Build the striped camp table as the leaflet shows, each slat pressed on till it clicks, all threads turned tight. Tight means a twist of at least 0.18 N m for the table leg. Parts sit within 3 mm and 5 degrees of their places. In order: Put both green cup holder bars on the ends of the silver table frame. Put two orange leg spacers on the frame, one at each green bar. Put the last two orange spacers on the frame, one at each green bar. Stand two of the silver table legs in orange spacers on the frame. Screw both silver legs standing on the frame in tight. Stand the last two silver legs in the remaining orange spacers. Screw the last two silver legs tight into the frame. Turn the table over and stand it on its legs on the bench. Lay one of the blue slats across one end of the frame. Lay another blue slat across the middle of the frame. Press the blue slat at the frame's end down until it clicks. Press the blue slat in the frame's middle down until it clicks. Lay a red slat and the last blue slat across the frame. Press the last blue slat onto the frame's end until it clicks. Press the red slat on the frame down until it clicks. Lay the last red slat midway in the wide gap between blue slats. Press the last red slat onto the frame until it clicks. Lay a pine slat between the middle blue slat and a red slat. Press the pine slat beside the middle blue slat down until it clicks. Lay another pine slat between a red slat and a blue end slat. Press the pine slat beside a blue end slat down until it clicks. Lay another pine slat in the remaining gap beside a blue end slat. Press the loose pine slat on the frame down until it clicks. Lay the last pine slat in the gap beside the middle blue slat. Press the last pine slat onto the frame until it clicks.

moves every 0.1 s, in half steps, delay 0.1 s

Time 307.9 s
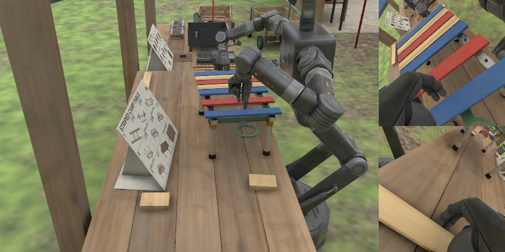C530 R550724784500600498502498400040t515519624i524574626m506574626r491541560l480540554e613646796 L546662572500599490508490401058t515490624i524417625m506416625r490460566l478461560e604648523

R500460500t501517496r499501497l500500498
R500460500
R499470497
R499484497t501518497r500501499l500501499
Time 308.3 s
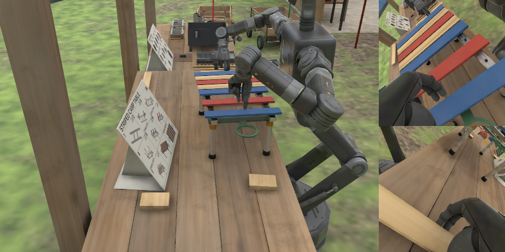C530 R550716784500600498503498400040t515519624i524573625m506574625r490541557l479540552e615642797 L546662572500599490508490401058t515490624i524417625m506416625r490460566l478461560e604648523

hold
R500498500
hold
Rt502518496r500501499l500501499
hold
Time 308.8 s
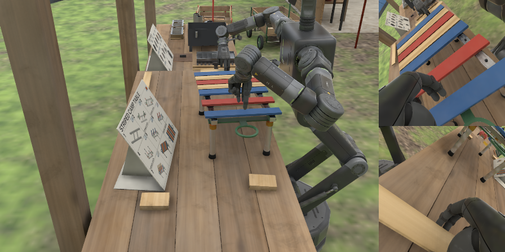C530 R550715784500600498503498400040t515518624i524573625m506574625r490542557l478541552e615640797 L546662572500599490508490401058t515490624i524417625m506416625r490460566l478461560e604648523

B500499504
B499496515
B498492530
B497488544
